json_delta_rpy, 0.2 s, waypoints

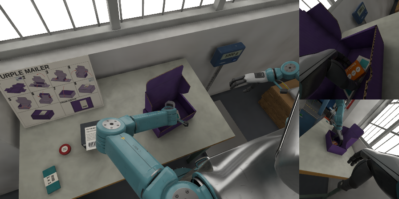R 412 -331 159, 13 23 -97, 46 85 26, 66, tips 15 6 125, 21 87 126, 4 87 125. L 451 40 29, 3 -1 -100, -88 48 -3, 60, tips 15 -7 125, 21 -82 126, 4 -82 126. Base. Camera 99 325 881, 47 -22 -85, -35 -94 5

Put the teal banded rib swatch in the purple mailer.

{"right": {"position": {"x": -0.1, "y": 0.3, "z": -0.2}, "thumb": {"thumb_x": 0.0, "thumb_y": 0.1, "thumb_z": 0.0}, "index": {"index_x": 0.0, "index_y": 0.2, "index_z": 0.0}, "middle": {"middle_x": 0.0, "middle_y": 0.7, "middle_z": 0.2}}, "left": {"position": {"x": 0.0, "y": 0.1, "z": 0.0}, "grip": 0.64, "thumb": {"thumb_x": 0.0, "thumb_y": -1.6, "thumb_z": 0.0}, "index": {"index_x": 0.0, "index_y": -3.0, "index_z": 0.0}, "middle": {"middle_x": 0.0, "middle_y": -3.1, "middle_z": 0.0}}, "base": {"forward": 0.0, "left": 0.1, "turn_left": 0.0}}
